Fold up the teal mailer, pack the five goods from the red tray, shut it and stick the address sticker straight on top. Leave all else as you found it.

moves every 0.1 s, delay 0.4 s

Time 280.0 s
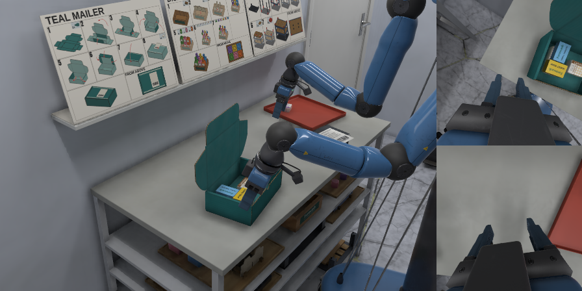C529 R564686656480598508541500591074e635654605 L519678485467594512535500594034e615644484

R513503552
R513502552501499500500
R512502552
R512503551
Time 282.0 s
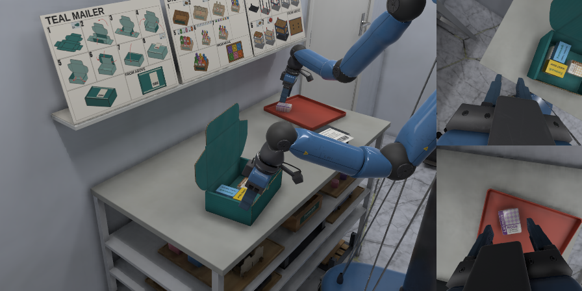C529 R580700723481598507537500593074e624637646 L519678485467594512535500594034e615644484

R500500500
R500500499500500500460
R500500500500500500460
R500500500500500500460
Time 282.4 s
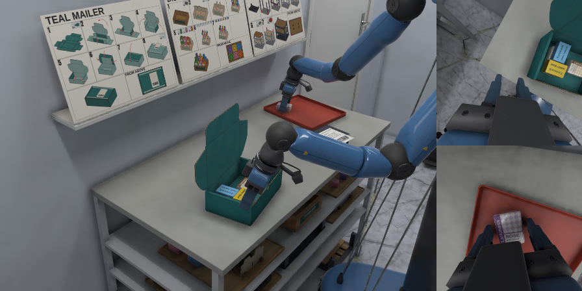C529 R580711723481598507538500593074e624635647 L519678485467594512535500594034e615644484

hold
hold
R500499500500500500460
R500499500500500500460
R500500500500500500490
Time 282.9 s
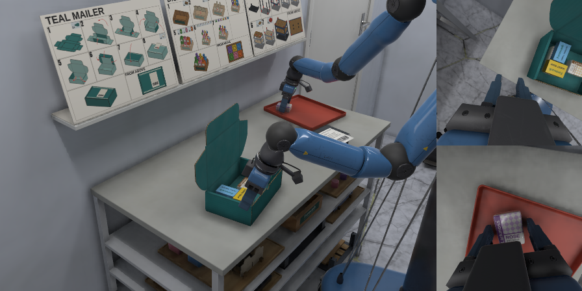C529 R580711723481598508538500593074e624635647 L519678485467594512535500594034e615644484

R501500500500500500490
R501499500500500500490
hold
R500500500
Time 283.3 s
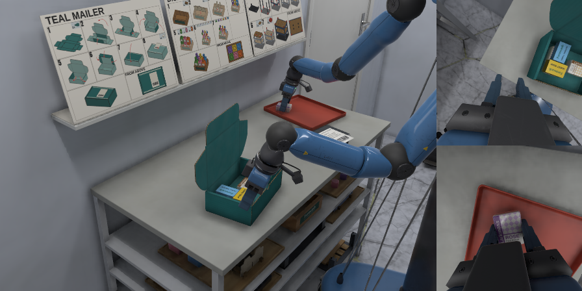C529 R580711723481598507538500593051e624635647 L519678485467594512535500594034e615644484

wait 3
R500485500
R500470500
R500459498
R499453493
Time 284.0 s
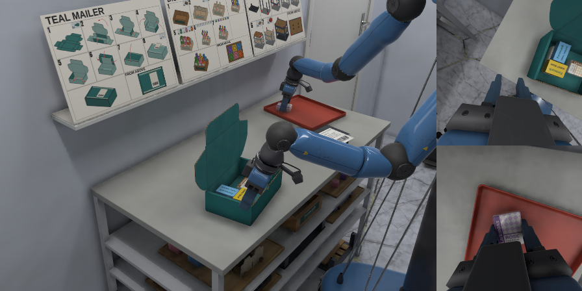C529 R580711723481598507538500593051e624635647 L519678485467594512535500594034e615644484

R495460478500501500500
R491474462
R488487453
R487495449499501500500
